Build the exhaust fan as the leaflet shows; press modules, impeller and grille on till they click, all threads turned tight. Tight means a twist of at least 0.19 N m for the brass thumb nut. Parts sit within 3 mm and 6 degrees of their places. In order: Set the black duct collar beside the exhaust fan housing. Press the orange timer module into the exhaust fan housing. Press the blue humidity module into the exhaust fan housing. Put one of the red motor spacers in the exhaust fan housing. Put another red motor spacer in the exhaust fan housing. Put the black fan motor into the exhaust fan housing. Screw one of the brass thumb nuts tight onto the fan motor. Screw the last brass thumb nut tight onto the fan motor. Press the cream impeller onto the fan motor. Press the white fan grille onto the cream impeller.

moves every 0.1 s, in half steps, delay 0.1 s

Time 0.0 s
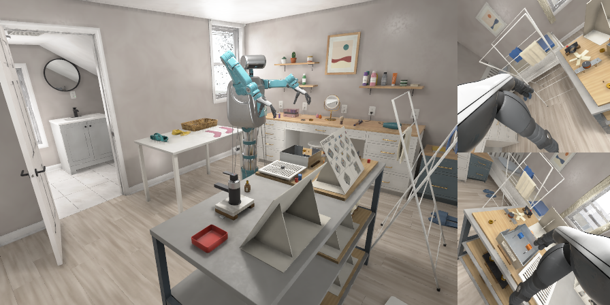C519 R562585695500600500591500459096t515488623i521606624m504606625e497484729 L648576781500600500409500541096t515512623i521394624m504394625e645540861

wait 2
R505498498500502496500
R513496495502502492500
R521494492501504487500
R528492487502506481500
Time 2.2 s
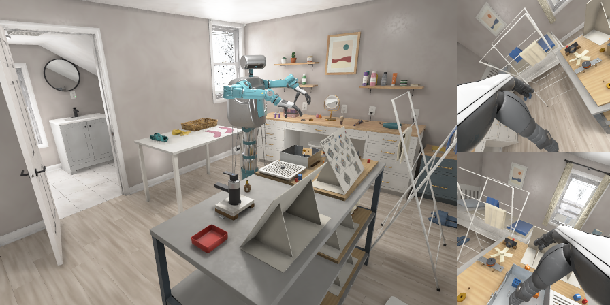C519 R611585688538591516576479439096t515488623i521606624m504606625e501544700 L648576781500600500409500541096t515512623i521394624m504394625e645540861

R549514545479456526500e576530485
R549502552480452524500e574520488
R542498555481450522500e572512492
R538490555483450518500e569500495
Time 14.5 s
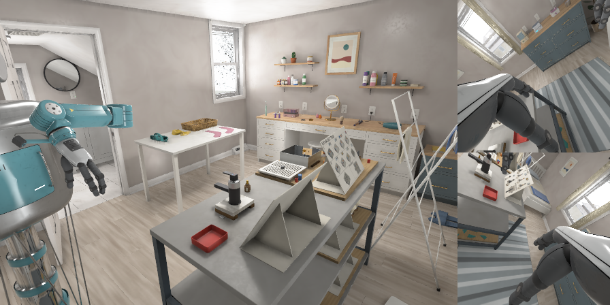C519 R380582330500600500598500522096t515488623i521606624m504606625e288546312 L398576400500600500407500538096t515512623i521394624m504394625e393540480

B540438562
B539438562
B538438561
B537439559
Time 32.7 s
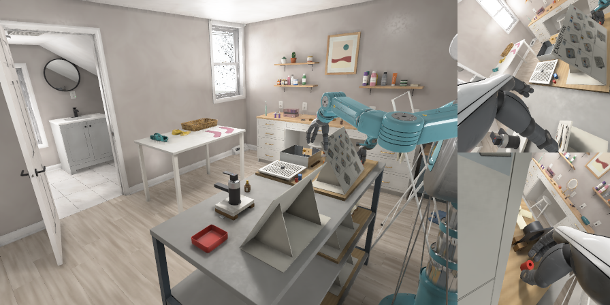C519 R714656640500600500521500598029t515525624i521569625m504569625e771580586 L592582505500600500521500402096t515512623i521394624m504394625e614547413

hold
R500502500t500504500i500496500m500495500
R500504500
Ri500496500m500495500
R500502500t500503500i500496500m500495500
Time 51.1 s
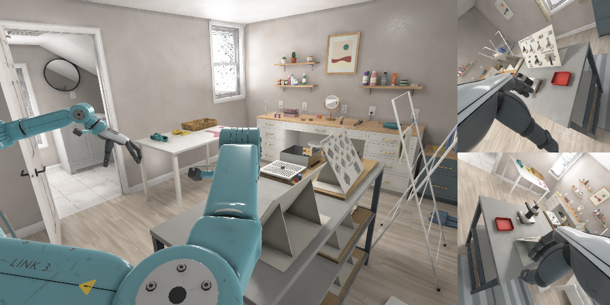C519 R502582373500600500512500599028t515525624i521568625m504568625e488549280 L394582470500600500403500477096t515512623i521394624m504394625e303547446

B500507495
hold
B500502498
B500505496
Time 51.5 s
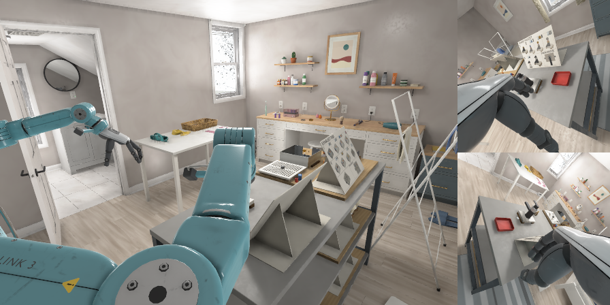C519 R501582373500600500513500599028t515525624i521568625m504568625e486549281 L395582471500600500402500478096t515512623i521394624m504394625e303547448

B500510493
B500515489
B500519486
B500522483
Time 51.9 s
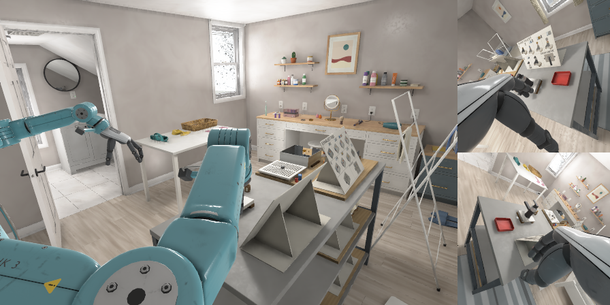C519 R498582373500600500516500599028t515525624i521568625m504568625e480549281 L395582474500600500402500481096t515512623i521394624m504394625e302547454

B500526480
B500530477
B500534474
B500537471
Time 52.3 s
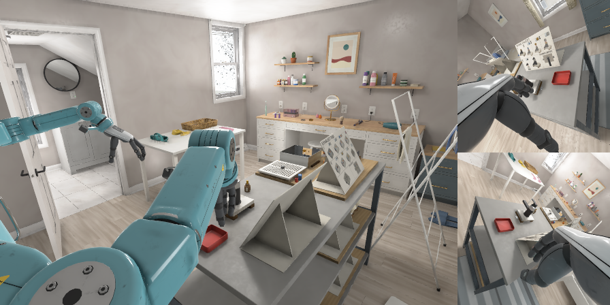C519 R492582372500600500523500597028t515525624i521568625m504568625e467549282 L395582480500600500401500488096t515512623i521394624m504394625e302547467

B500541468
B501544466
B501547463
B501551461
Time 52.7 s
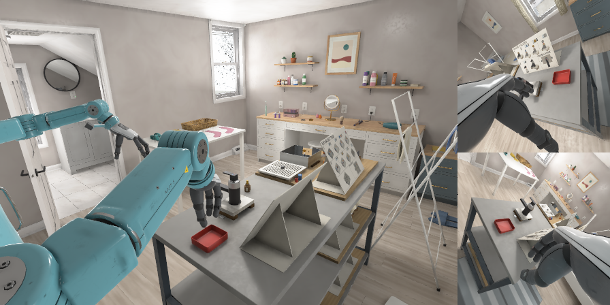C519 R482582372500600500533500594028t515525624i521568625m504568625e447549284 L397582489500600500400500499096t515512623i521394624m504394625e303547486

B501554459
B501556456
B501559454
B501562452
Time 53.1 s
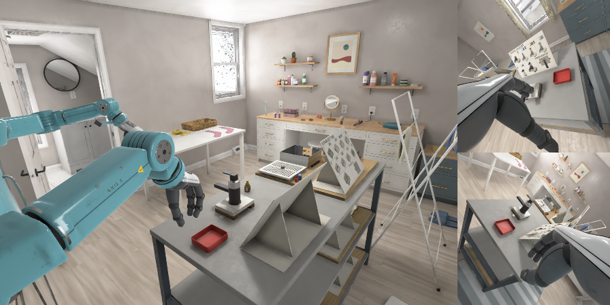C519 R469582373500600500546500589028t515525624i521568625m504568625e423549291 L401582501500600500401500512096t515512623i521394624m504394625e307547511

B502564451
B502565449
B502567448
B502569447
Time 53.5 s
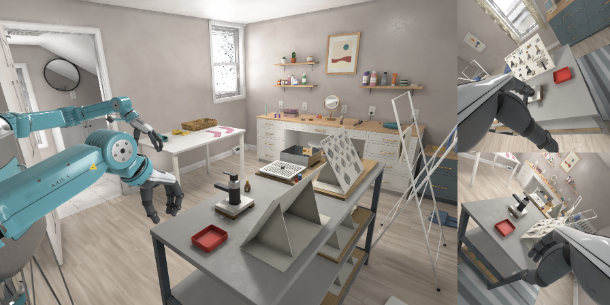C519 R454582377500600500559500581028t515525624i521568625m504568625e396549303 L407582514500600500404500528096t515512623i521394624m504394625e316547538

B502571445
B502572444
B502573444
B502573444
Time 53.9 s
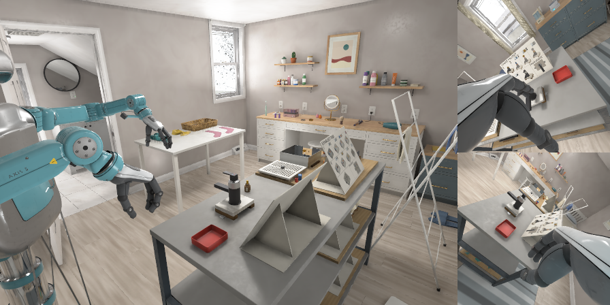C519 R439582383500600500572500569028t515525624i521568625m504568625e369549321 L416582526500600500410500544096t515512623i521394624m504394625e330547566

B503573443
B503574442
B502574442
B502574443
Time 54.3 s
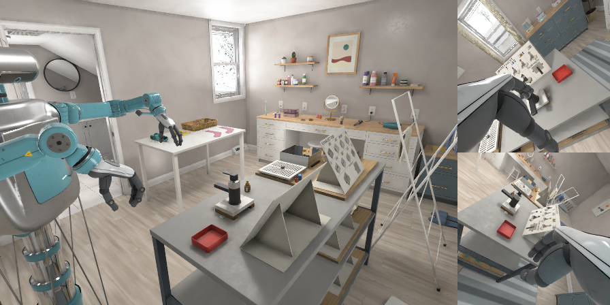C519 R424582393500600500583500555028t515525624i521568625m504568625e344549343 L428582537500600500419500559096t515512623i521394624m504394625e350547592

B502573444
B502572444
B503572444
B503571445
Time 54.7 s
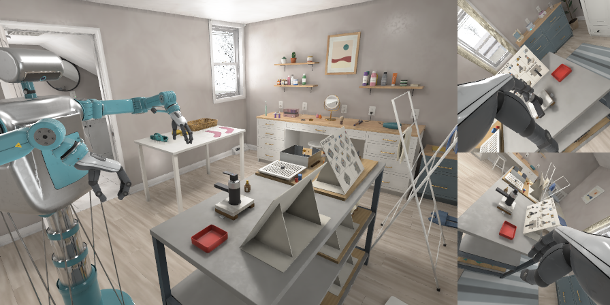C519 R412582404500600500592500540028t515525624i521568625m504568625e325549370 L441582546500600500431500572096t515512623i521394624m504394625e374547613

B502569447
B501567448
B501565449
B502564451
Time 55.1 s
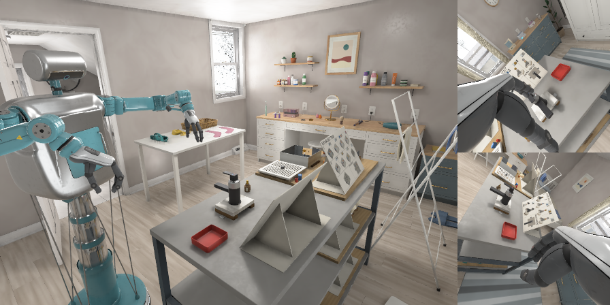C519 R403582417500600500597500525028t515525624i521568625m504568625e311549397 L454582553500600500444500583096t515512623i521394624m504394625e399547629

B502562453
B501559454
B501556456
B501553459
